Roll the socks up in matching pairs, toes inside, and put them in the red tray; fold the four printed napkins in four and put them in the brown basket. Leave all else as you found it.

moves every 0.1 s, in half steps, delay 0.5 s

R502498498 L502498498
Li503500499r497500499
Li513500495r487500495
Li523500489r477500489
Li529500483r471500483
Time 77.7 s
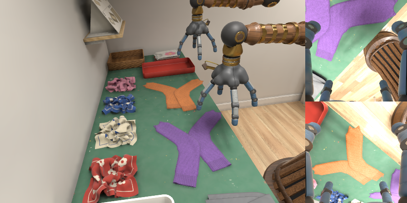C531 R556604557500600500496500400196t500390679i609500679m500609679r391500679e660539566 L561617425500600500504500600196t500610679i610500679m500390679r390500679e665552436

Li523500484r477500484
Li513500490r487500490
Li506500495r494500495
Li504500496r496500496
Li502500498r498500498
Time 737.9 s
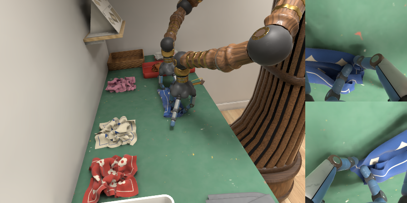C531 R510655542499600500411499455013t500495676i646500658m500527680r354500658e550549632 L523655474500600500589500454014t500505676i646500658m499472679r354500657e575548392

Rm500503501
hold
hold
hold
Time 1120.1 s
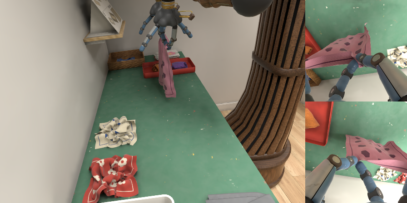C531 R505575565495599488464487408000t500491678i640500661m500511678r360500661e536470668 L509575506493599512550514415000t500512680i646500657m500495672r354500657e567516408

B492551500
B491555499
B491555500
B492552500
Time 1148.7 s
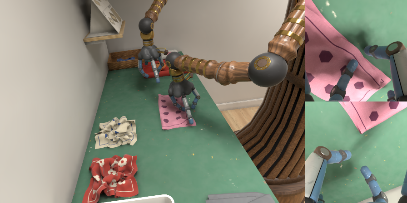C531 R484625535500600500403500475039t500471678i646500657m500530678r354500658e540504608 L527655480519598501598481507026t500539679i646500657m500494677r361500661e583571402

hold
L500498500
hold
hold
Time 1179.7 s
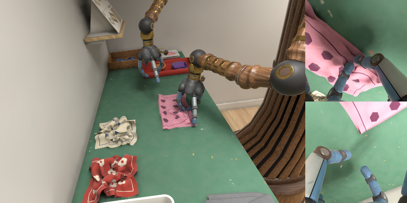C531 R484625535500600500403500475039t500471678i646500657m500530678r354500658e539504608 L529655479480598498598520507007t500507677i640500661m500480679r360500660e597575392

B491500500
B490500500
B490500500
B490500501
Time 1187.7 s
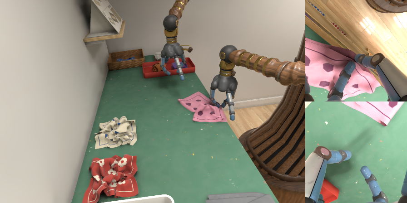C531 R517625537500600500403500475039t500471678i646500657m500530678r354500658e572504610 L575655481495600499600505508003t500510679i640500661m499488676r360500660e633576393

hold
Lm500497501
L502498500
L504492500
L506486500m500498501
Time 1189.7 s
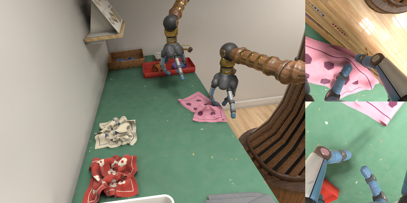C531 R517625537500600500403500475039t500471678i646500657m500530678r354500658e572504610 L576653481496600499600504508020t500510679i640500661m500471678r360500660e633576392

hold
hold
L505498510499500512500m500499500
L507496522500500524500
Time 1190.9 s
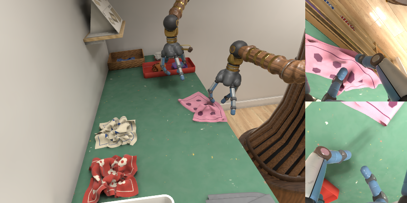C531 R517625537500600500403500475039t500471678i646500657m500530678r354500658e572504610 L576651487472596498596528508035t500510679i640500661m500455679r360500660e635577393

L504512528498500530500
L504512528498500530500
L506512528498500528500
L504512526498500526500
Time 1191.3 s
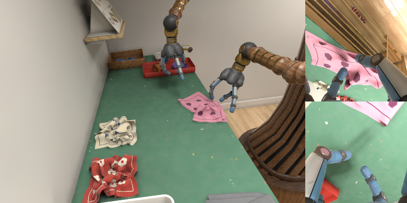C531 R517625537500600500403500475039t500471678i646500657m500530678r354500658e572504610 L576652493453588496588547507035t500510679i640500661m500455679r360500660e637580396

L495514514497500518500
L488518503
L484520497
L484520495
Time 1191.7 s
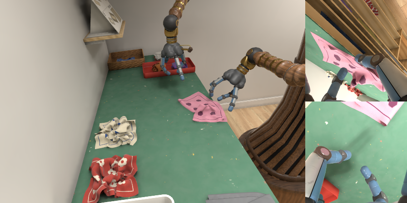C531 R517625537500600500403500475039t500471678i646500657m500530678r354500658e572504610 L576654500435576495576565506035t500510679i640500661m500455679r360500660e638584402

L493510484502502500500e489490487
L500502474
L504498470
L504498468
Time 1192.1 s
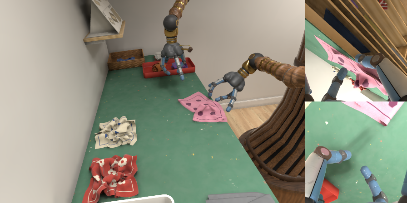C531 R517625537500600500403500475039t500471678i646500657m500530678r354500658e572504610 L573658501429571493570571506035t500510679i640500661m500455679r360500660e639586406

L506498468
L504498468
L504500470
L502498470
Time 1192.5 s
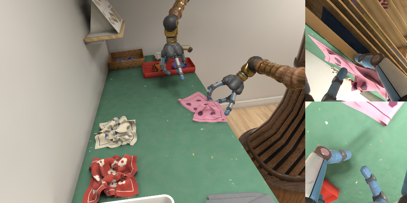C531 R517625537500600500403500475039t500471678i646500657m500530678r354500658e572504610 L572660497429571495570571506035t500510679i640500661m500455679r360500660e638583401

L504498472
L504498472
L503500482
L504500494
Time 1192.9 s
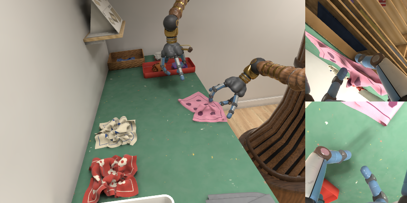C531 R517625537500600500403500475039t500471678i646500657m500530678r354500658e572504610 L573660490429571495570571506035t500510679i640500661m500455679r360500660e638580395

hold
hold
L500494500
L500490500
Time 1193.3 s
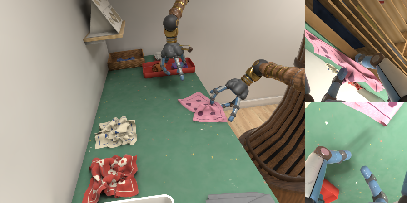C531 R517625537500600500403500475039t500471678i646500657m500530678r354500658e572504610 L573660485429571495570571506035t500510679i640500661m500455679r360500660e638578391

L502488498
L502488498
L500488498
L500490500
L500494500
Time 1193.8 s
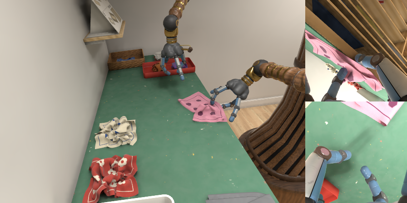C531 R517625537500600500403500475039t500471678i646500657m500530678r354500658e572504610 L573659485429571495570571506035t500510679i640500661m500455679r360500660e638577390

hold
L502498500
hold
Lm500508501
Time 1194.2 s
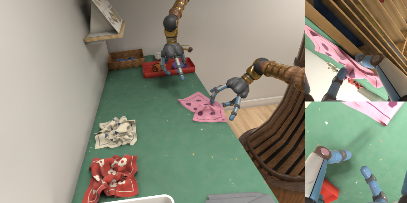C531 R517625537500600500403500475039t500471678i646500657m500530678r354500658e572504610 L573657484430571495571571506035t500510679i640500661m500455679r360500660e638577390

hold
Lm500507501
Lm500507501
Lm500507501
Lm500507501
Lm500507501
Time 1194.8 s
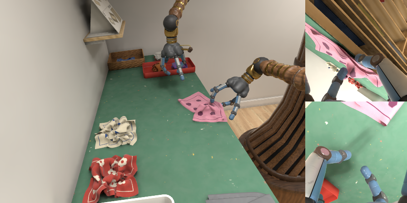C531 R517625537500600500403500475039t500471678i646500657m500530678r354500658e572504610 L573656484429571495570571506032t500510679i640500661m500458680r360500660e638577390

Lm500507500
Lm500508500
Lm500508500
Lm500509499
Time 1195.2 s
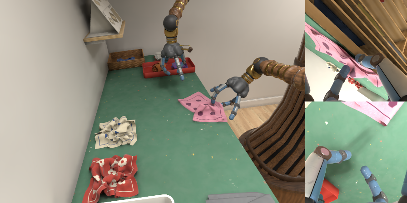C531 R517625537500600500403500475039t500471678i646500657m500530678r354500658e572504610 L573656484429571495570571506024t500510679i640500661m500467681r360500660e638577390

Lm500511497
Lm500512495
Lt500495497m500510496
Lm500516491
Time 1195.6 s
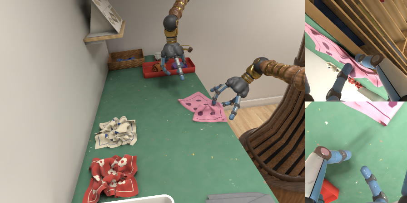C531 R517625537500600500403500475039t500471678i646500657m500530678r354500658e572504610 L573656484429571495570571506016t500510679i640500661m500475682r360500660e638577390

Lm500513492
hold
Lt500496498
Lm500512492
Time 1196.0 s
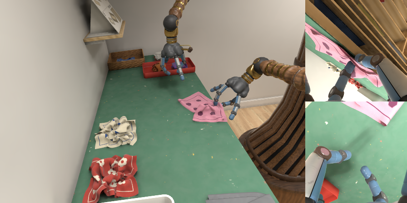C531 R517625537500600500403500475039t500471678i646500657m500530678r354500658e572504610 L573656484429571495570571506003t500510679i640500661m500488679r360500660e638577390

hold
Lm500512492
Lm500512492
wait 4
L500490500
L496480498
L496474498
L496476498
L496476500e490492499
L496476500e488492499
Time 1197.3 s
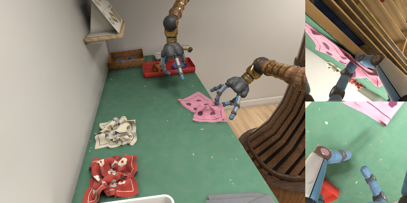C531 R517625537500600500403500475039t500471678i646500657m500530678r354500658e572504610 L573656484430571495571571506000t500510679i640500661m500491676r360500660e638577389

L496476498
L496478498
L498486498
L500494500
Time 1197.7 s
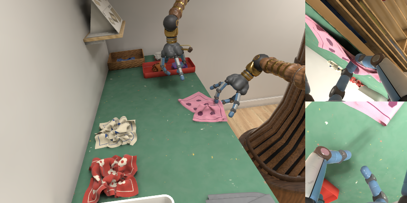C531 R517625537500600500403500475039t500471678i646500657m500530678r354500658e572504610 L571651484430571495571571506000t500510679i640500661m500491676r360500660e636575388

hold
hold
hold
hold
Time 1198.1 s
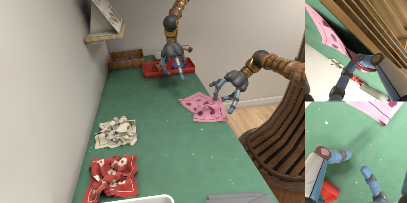C531 R517625537500600500403500475039t500471678i646500657m500530678r354500658e572504610 L570646484430571495571571506000t500510679i640500661m500491676r360500660e635574387

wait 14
Rt500491500i501500498m500493500r498500498
Rt500486500
Rt500485500i500500499m500493500
Rt500490501i496500503m500493500r500500499
Ri495500503m500493500
Rt500498500m500493499r502500501
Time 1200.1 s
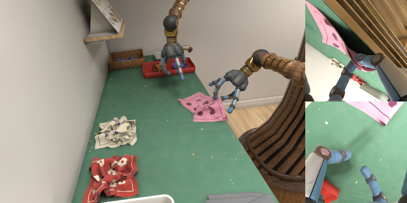C531 R517625537500600500403500475039t500471678i646500657m500529678r354500658e572504610 L570646484429571495570571506000t500511679i640500661m500491676r360500660e635574387

Rm500493499r505500503
Rm500493499r505500503
Ri501500500m500493499r504500502
Rm500495500
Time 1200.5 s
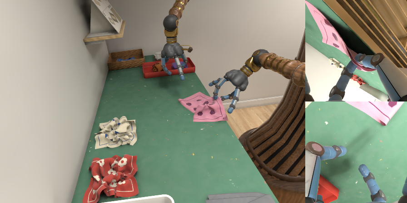C531 R517625537500600500403500475047t500454679i644500658m500521679r353500656e572504610 L570646484429571495570571506000t500511679i640500661m500491676r360500660e635574387

Rm500498501
hold
hold
hold
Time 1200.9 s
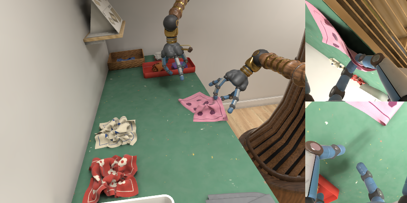C531 R517625537500600500403500475040t500453679i639500661m500513678r360500660e572504610 L570646484429571495570571506000t500511679i640500661m500491676r360500660e635574387

R504498502
hold
hold
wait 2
R508504463502504494500
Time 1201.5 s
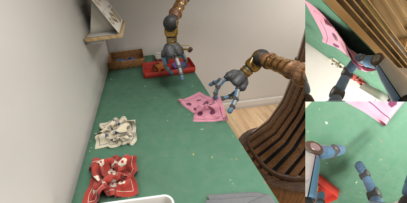C531 R517625537500600500403500475037t500453679i641500661m500510679r362500662e573504610 L570646484429571495570571506000t500511679i640500661m500491676r360500660e635574387

R511510429503506488500
R515514415503506486500e474528413
R513514417503508486500e478528411
R515514417503508486500e482534407
R515514419503506486500e488534407
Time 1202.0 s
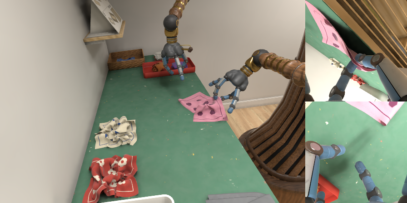C531 R518625534502600500403502476037t500453679i641500661m500510679r362500662e572505608 L570646484429571495570571506000t500511679i640500661m500491676r360500660e635574387

R515512419501506486500e492534406
R513512419501508486500e498536404
R513514419503508486500e503534398
R513514419503506488500
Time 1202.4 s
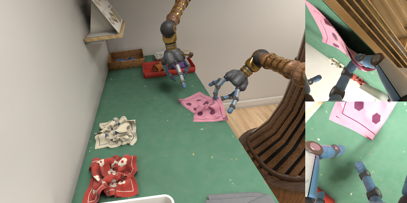C531 R521629516514599502403514482037t500453679i641500661m500510679r362500662e567511589 L570646484430571495571571506000t500511679i640500661m500491676r360500660e635574388

R513514419503506488500
R515514423501506488500
R520520433499504492500
R522524442
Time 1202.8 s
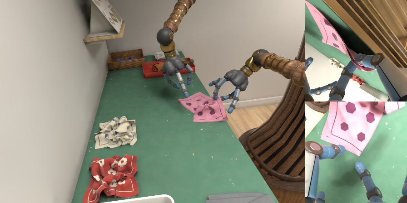C531 R523632498526597503404526488037t500453679i641500661m500510679r362500662e566518568 L570646484430571495571571506000t500511679i640500661m500492676r360500660e635574388

R525526448500500502500e524518430
R523524452
R514514471
hold
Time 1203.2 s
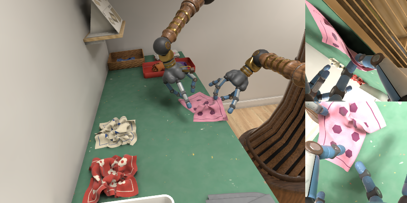C531 R527636480535594503407535492037t500453679i641500661m500510679r362500662e570526546 L570646484430571495571571506000t500511679i640500661m500492676r360500660e635574388

hold
hold
hold
hold
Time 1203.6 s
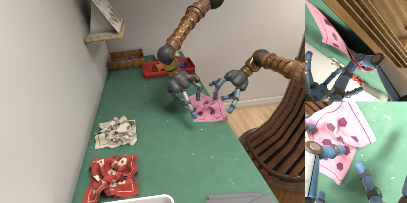C531 R531641470535594503407535492037t500453679i641500661m500510679r362500662e574529534 L570646484429571495570571506000t500511679i640500661m500492676r360500660e635574388

R504496502
hold
hold
hold
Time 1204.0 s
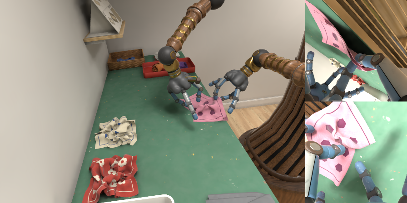C531 R530641471534594503406534492037t500453679i641500661m500510679r362500662e574529535 L570646484429571495570571506000t500511679i640500661m500492676r360500660e635574388

hold
hold
hold
hold
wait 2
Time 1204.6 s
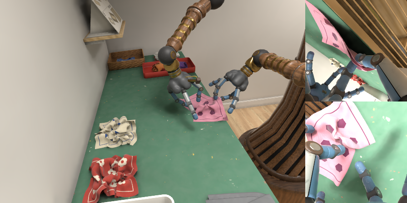C531 R530641470534594503406534492037t500453679i641500661m500510679r362500662e573529535 L570646484429571495570571506000t500511679i640500661m500492676r360500660e635574388

R521510483
R540522461
R547526453
R541524457
R527524476
R514522495
R504518506
R502518506
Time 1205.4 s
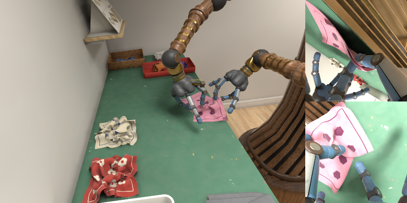C531 R537645463534594503407535492037t500453679i641500661m500510679r362500662e576532530 L570646484429571495570571506000t500511679i640500661m500492676r360500660e635574388

R504520504
R506518504
R504508504
R504500502
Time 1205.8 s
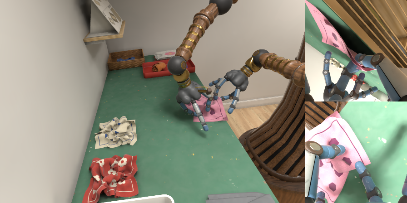C531 R540650460534594503406534492037t500453679i641500661m500510679r362500662e580536525 L570646484429571495570571506000t500511679i640500661m500492676r360500660e635574388

R510498493
R513498485
R515498479
R515498479
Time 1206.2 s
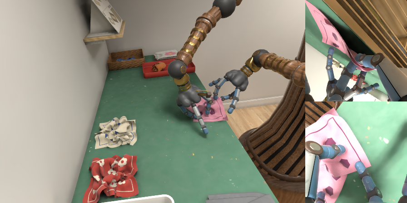C531 R540654460534594503406535492036t500453679i641500661m500509679r362500662e583538522 L570646484429571495570571506000t500511679i640500661m500492676r360500660e635574388

R517498479
R515496481
R517496483
R517496485
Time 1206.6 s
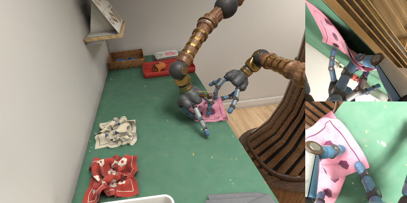C531 R541654457534594503406534492035t500453679i641500661m499508678r362500662e585539517 L570646484429571495570571506000t500511679i640500661m500492676r360500660e635574388

R512494493e500496500
Re491494511
R505496508e498498506
Re506500498
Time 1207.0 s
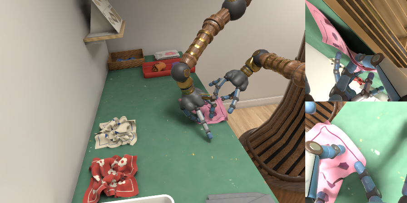C531 R544655451534594503406535492035t500453679i641500661m499508678r362500662e591540508 L570646484429571495570571506000t500511679i640500661m500492676r360500660e635574388

hold
hold
hold
R504484506
